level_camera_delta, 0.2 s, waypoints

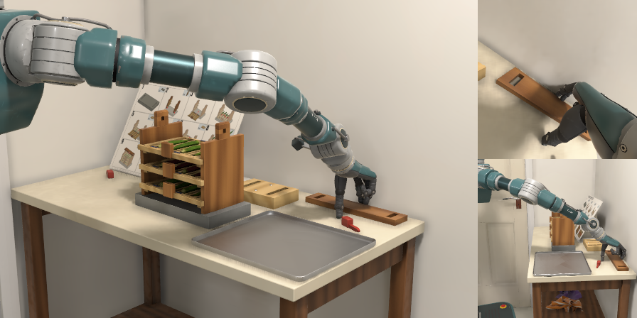R 271 542 1657, 7 99 9, 68 -11 73, 85, tips 15 -4 125, 23 98 125, 7 94 124, -10 40 66, -22 39 60. Base. Camera 1342, 0 25 97, 100 0 0

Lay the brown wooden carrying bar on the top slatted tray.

R499498503495501504511t500500500i500500501m497525495r500500500l500500500 B500500500
